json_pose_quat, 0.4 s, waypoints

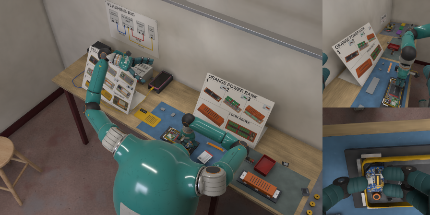R 359 20 26, 1 0 -100, 15 99 0, 17, tips 0 -19 130, 12 15 131, -12 15 131. L 440 308 422, 24 -93 -30, -97 -24 -4, 126, tips 0 75 145, 12 -74 147, -12 -74 147. Base. Camera -651 -401 1609, 57 33 -75, 47 -88 -3
{"right": {"position": [0.359, 0.020, 0.026], "rotation": [0.005, 0.076, 0.997, -0.002], "gripper": 0.017, "thumb": [0.000, -0.019, 0.130], "index": [0.012, 0.015, 0.131], "middle": [-0.012, 0.015, 0.131]}, "left": {"position": [0.440, 0.308, 0.422], "rotation": [0.354, 0.625, -0.507, 0.476], "gripper": 0.126, "thumb": [0.000, 0.075, 0.145], "index": [0.012, -0.074, 0.147], "middle": [-0.012, -0.074, 0.147]}, "base": [0.000, 0.000, 0.000]}

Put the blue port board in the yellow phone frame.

{"right": {"position": [0.359, 0.020, 0.019], "rotation": [0.005, 0.072, 0.997, -0.002], "gripper": 0.002, "thumb": [0.000, -0.013, 0.127], "index": [0.012, 0.010, 0.128], "middle": [-0.012, 0.010, 0.128]}}
